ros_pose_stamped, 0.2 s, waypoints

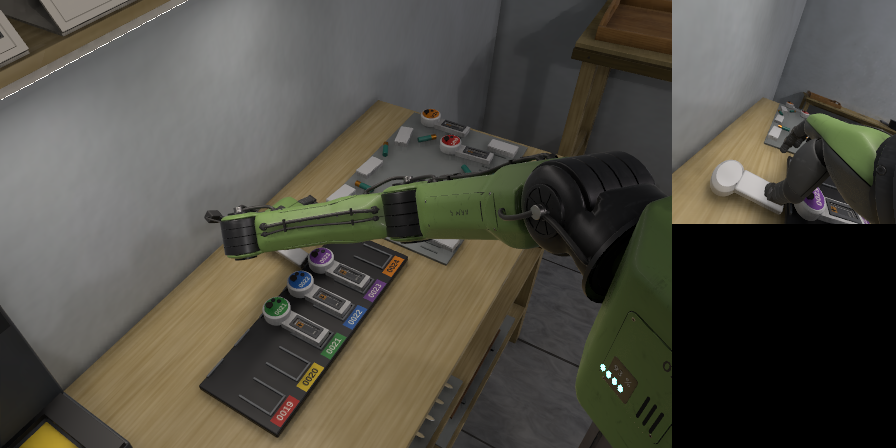R 293 -667 98, -10 -36 -93, -85 -46 27, 59, tips 20 15 125, 21 81 126, 4 99 116, -13 96 110. Base. Camera 450 162 918, -22 -68 -70, -94 35 -5
pose: {position: {x: 0.2926, y: -0.6675, z: 0.0979}, orientation: {x: 0.853, y: -0.486, z: 0.045, w: 0.187}}
gripper: {position: 0.0594}
thumb: {thumb_x: 0.0198, thumb_y: 0.0154, thumb_z: 0.1245}
index: {index_x: 0.0211, index_y: 0.0810, index_z: 0.1259}
middle: {middle_x: 0.0043, middle_y: 0.0986, middle_z: 0.1160}
ring: {ring_x: -0.0131, ring_y: 0.0957, ring_z: 0.1103}
base: {forward: 0.0000, left: 0.0000, turn_left: 0.000}

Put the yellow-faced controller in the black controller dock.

pose: {position: {x: 0.2857, y: -0.6653, z: 0.0656}, orientation: {x: 0.857, y: -0.480, z: 0.052, w: 0.179}}
gripper: {position: 0.0588}
thumb: {thumb_x: 0.0199, thumb_y: 0.0155, thumb_z: 0.1245}
index: {index_x: 0.0211, index_y: 0.0808, index_z: 0.1259}
middle: {middle_x: 0.0043, middle_y: 0.0988, middle_z: 0.1160}
ring: {ring_x: -0.0131, ring_y: 0.0954, ring_z: 0.1103}
